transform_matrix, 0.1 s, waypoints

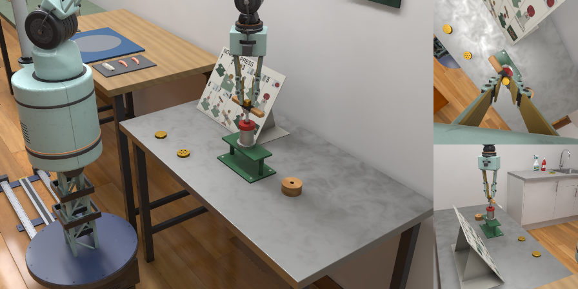R 500 -539 280, 0 0 -100, 74 -67 0, 27. Camera -496 -1828 1030, 48 72 -50, 83 -56 -1
matrix: 0.671 0.742 -0.002 0.500 0.742 -0.671 -0.005 -0.539 -0.005 0.002 -1.000 0.280; gripper: 0.027

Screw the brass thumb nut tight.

matrix: 0.954 0.301 -0.001 0.499 0.301 -0.954 -0.009 -0.538 -0.003 0.008 -1.000 0.281; gripper: 0.012
